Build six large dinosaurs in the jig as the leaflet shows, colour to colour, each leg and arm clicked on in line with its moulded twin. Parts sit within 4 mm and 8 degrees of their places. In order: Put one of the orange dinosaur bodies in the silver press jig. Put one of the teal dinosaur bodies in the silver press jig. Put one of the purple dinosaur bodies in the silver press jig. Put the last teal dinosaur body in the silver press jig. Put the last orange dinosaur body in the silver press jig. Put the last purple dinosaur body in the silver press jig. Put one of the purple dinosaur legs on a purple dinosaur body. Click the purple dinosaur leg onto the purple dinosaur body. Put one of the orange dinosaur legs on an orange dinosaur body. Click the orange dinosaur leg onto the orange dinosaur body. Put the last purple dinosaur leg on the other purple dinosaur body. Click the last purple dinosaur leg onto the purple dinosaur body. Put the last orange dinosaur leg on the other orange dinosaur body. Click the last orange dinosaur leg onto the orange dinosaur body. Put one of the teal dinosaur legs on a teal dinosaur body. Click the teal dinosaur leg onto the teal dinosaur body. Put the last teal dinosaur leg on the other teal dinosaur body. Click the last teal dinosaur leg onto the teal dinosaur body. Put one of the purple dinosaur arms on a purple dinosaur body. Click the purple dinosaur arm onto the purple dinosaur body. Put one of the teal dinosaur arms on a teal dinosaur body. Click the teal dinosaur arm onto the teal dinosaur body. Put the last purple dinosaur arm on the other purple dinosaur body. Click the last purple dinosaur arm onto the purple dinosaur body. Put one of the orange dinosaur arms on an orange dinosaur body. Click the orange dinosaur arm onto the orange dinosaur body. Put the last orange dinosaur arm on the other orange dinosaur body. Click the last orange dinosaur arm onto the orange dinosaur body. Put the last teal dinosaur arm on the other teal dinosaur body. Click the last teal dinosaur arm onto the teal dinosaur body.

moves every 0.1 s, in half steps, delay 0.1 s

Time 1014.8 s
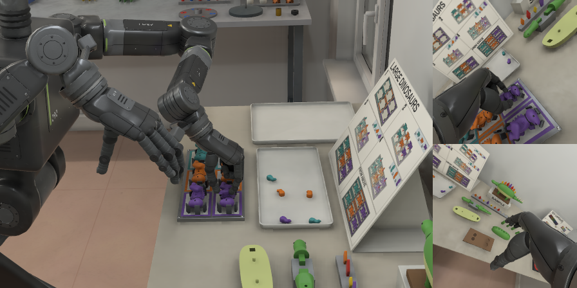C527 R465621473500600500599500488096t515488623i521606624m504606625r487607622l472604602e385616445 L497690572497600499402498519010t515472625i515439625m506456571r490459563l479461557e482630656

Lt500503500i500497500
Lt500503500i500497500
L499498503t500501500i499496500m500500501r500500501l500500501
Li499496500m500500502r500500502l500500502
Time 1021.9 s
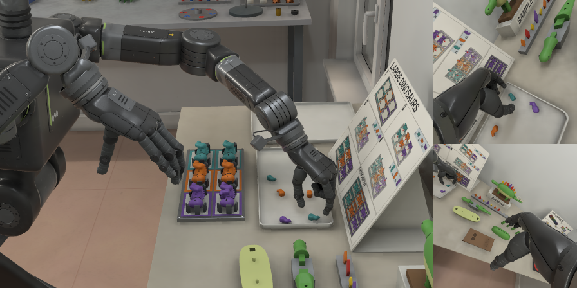C527 R466621473500600500599500488096t515488623i521606624m504606625r487607622l472604602e385616445 L545694557500600500419500558028t515483625i515424626m506456574r490460566l478461560e484632638

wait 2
L497506503500502500500t500494500i500505500
L497514503500504500500
L497520503t500495500i500505500
L499520503t500495500i500505500
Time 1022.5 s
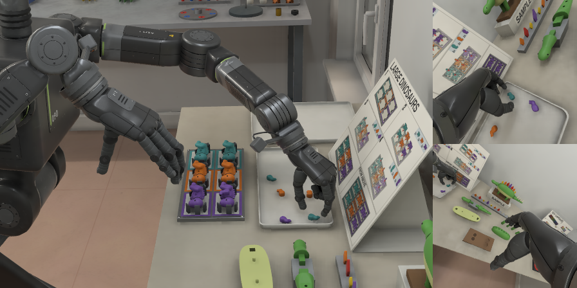C527 R466621473500600500599500488096t515488623i521606624m504606625r487607622l472604602e385616445 L545697557500600500420500560021t515478625i515429626m506456574r490460566l478461560e484633638

L499516503t500495500i500505500
L498508501t500495500i500505500
L498502501t500494500i500506500
Lt500494500i500506500
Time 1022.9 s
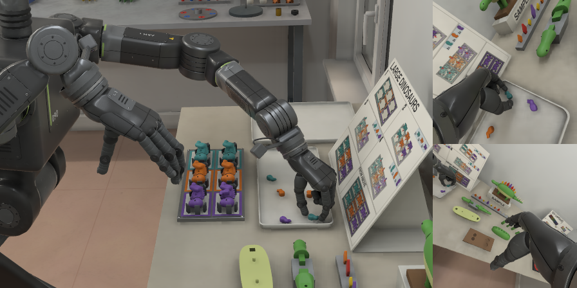C527 R466621473500600500599500488096t515488623i521606624m504606625r487607622l472604602e385616445 L545699557500600500420500560012t515472625i516435626m506456574r490460566l478461560e484635637

Lt499495500i500506500
Lt500498499i500503499
Lt500496498i500504498m500501499r500500499l501500499
Lm500501498r500500498l501500498
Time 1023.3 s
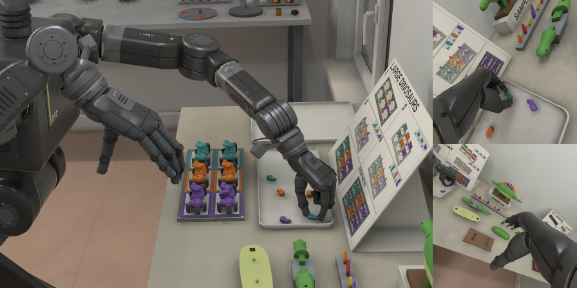C527 R466621473500600500599500488096t515488623i521606624m504606625r487607622l472604602e385616445 L545699557500600500420500560009t515471625i515437625m507456574r490460566l479461559e484635637

Lt500496499m500500497
Lr500499498l500500498
L498496501
hold
L498494501
L499492503
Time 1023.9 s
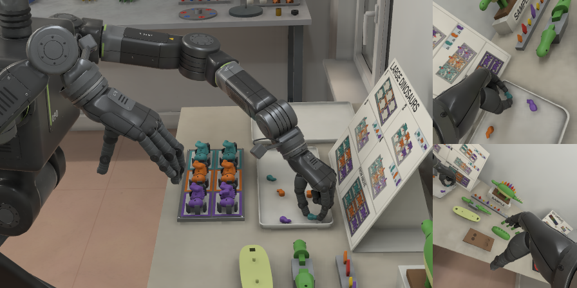C527 R466621473500600500599500488096t515488623i521606624m504606625r487607622l472604602e385616445 L545699557500600500420500560009t515470624i515437625m507456571r490459563l479461557e484635637

L499484503
L499478503e503482501
L498472501
L499470503
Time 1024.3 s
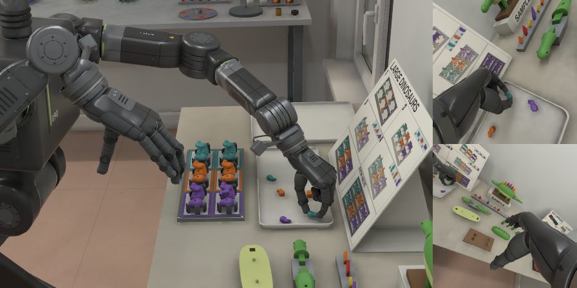C527 R466621473500600500599500488096t515488623i521606624m504606625r487607622l472604602e385616445 L545696557500600500420500560009t515470624i515437625m507456571r490459563l479461557e484632638

hold
L499490503
hold
hold
L483490516500512500500
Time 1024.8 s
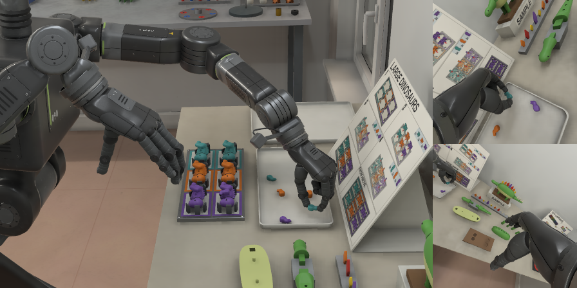C527 R466621473500600500599500488096t515488623i521606624m504606625r487607622l472604602e385616445 L545693557500600500420500560009t515470624i515437625m507456571r490459563l479461557e484631638

L467480535500526500500
L449470558500542500500
L434464574498556501500
L424466585499570503500
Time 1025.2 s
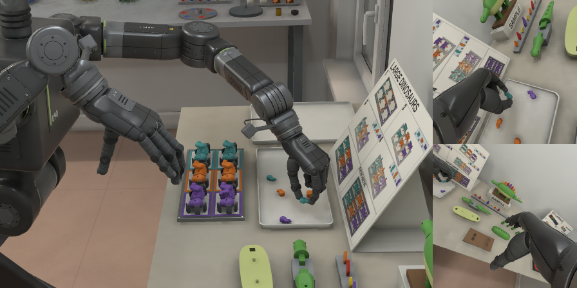C527 R466621473500600500599500488096t515488623i521606624m504606625r487607622l472604602e385616445 L538689565501600500434500575009t515470624i515437625m507456571r490459563l479461557e483629654

L421472586501580502500
L421484582501588502500
L426492579499594503500
L425498582499602503500e481518540
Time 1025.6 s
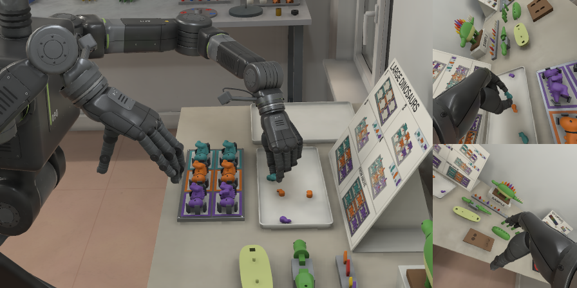C527 R465621473500600500599500488096t515488623i521606624m504606625r487607622l472604602e385616445 L522685581501600500484500599009t515470624i515437625m507456571r490459563l479461557e477632671

L422500584499606503500e486510528
L419500587502608504500e489506520
L418498590502610504500e491504515
L418498590502610504500e492498512
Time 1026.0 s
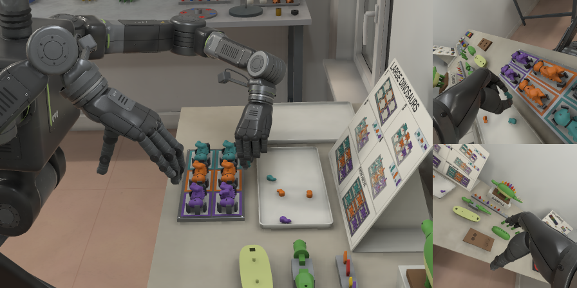C527 R466621473500600500599500488096t515488623i521606624m504606625r487607622l472604602e385617445 L507685598500600500554499584009t515470624i515437625m507456571r490459563l479461557e474633676

L417498588502610504500e491496515
L417500588502610504500e492494517
L418500590503610503500e489492520
L432500577503594503500e488484523
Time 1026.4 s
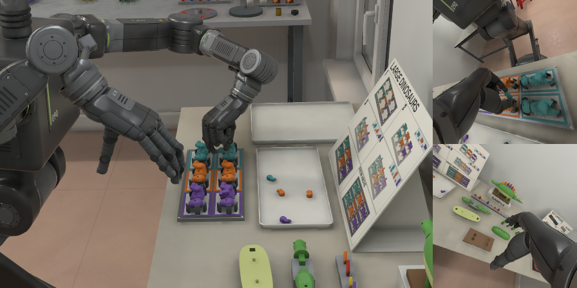C527 R465621473500600500599500488096t515488623i521606624m504606625r487607622l472604602e385617445 L492685613500600500594500533009t515470624i515437625m507456571r490459563l479461557e473633679

L448502559503572501500e494468516
L466506537503544501500e501468506
L486506517e503474501
L496506506501504502500
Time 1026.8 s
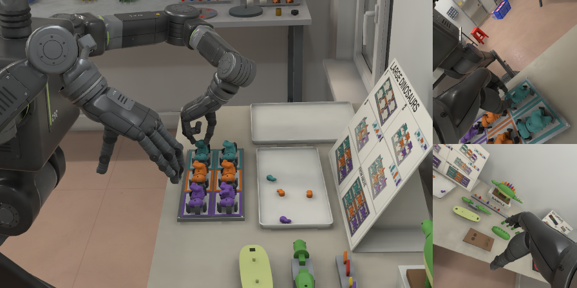C527 R465621473500600500599500488096t515488623i521606624m504606625r487607622l472604602e385617445 L481686626501600501598499480009t515470624i515437625m507456571r490459563l479461557e471627683

L501502502
hold
hold
L498504501501500502500
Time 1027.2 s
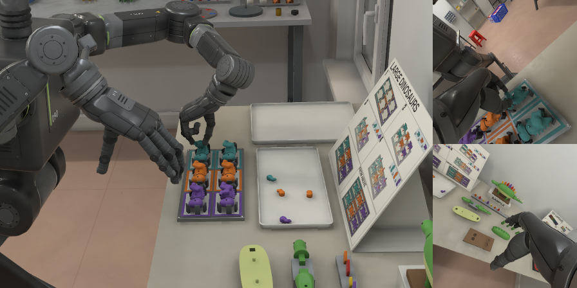C527 R465621473500600500599500488096t515488623i521606624m504606625r487607622l472604602e385617445 L481686626500600502598500480009t515470624i515437625m507456571r490459563l479461557e471626683

L500510500
L500514500
L500512500
L498512501
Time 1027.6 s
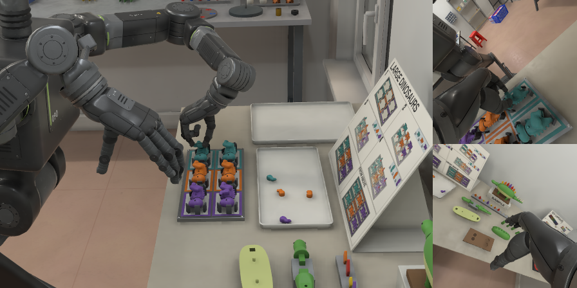C527 R465621473500600500599500488096t515488623i521606624m504606625r487607622l472604602e385617445 L481688625499600502598501480009t515470624i515437625m507456571r490459563l479461557e472628682

L499510503
hold
hold
hold
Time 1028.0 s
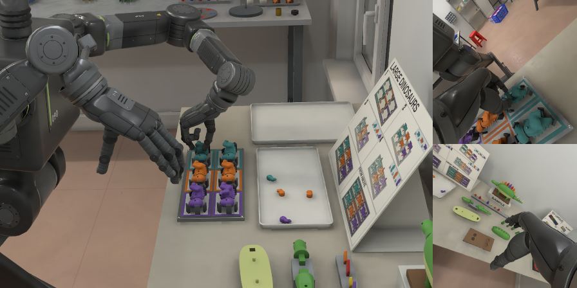C527 R465621473500600500599500488096t515488623i521606624m504606625r487607622l472604602e385617445 L481690625499600502598501480009t515470624i515437625m507456571r490459563l479461557e472628682

hold
hold
L501500502
hold
hold
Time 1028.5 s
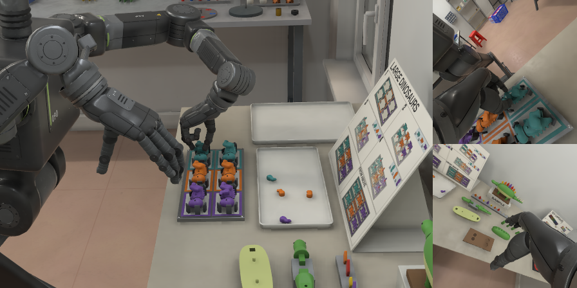C527 R465621473500600500599500488096t515488623i521606624m504606625r487607622l472604602e385617445 L481690625499600502598501480009t515470624i515437625m507456571r490459563l479461557e472628682

L500500500
hold
hold
Li500502500m500500499
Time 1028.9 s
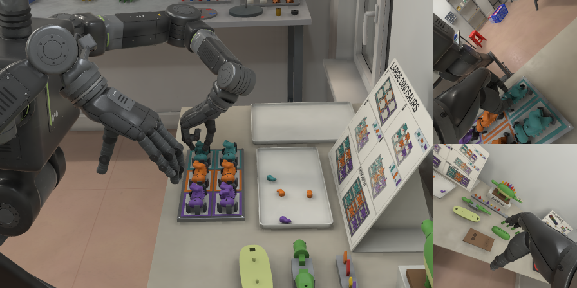C527 R465621473500600500599500488096t515488623i521606624m504606625r487607622l472604602e385617445 L481690625499600502598501480009t515470624i515437625m507456571r490459563l479461557e472629682

Lt500499500i500501500
L499498503t500501500i500500499m500500501
Lt500502500i500499500m500500501
Lt500502500i500498500
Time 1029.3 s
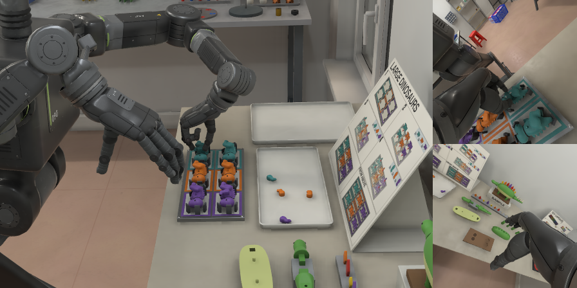C527 R465621473500600500599500488096t515488623i521606624m504606625r487607622l472604602e385617445 L481690625499600502598501480010t515471625i515437625m507456571r490459563l479461557e472629682

Lt500502500i500497500
Lt500502500
Lt500502500i500498500m500500501r500500502l500500502
Li500498500m500500502
L501496502
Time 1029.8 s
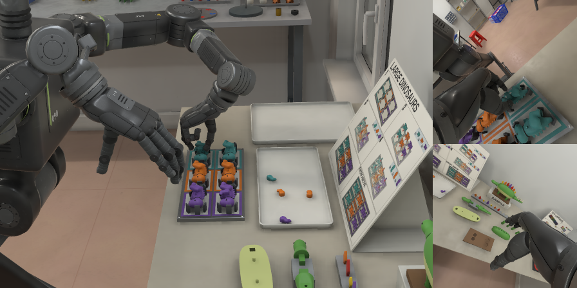C527 R465621473500600500599500488096t515488623i521606624m504606625r487607622l472604602e385617445 L481690625499600502598501480015t515474624i515433625m507456573r490459564l479461558e472628682

L499492503r500501501l500500501
L495486502m499501501r500501501
L487482506
L482484508
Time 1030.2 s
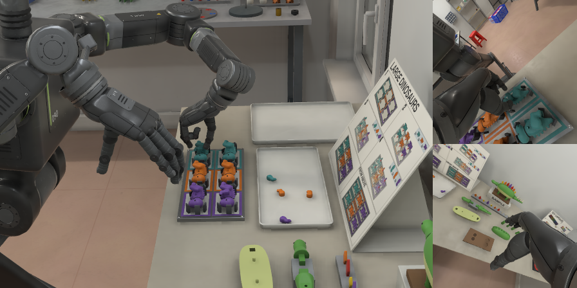C527 R465621473500600500599500488096t515488623i521606624m504606625r487607622l472604602e385617445 L480688626499600502598501480015t515474624i515432625m506456574r490460566l478461559e471628683

L478492510
L484504507
L493512503498500501500
L498518501
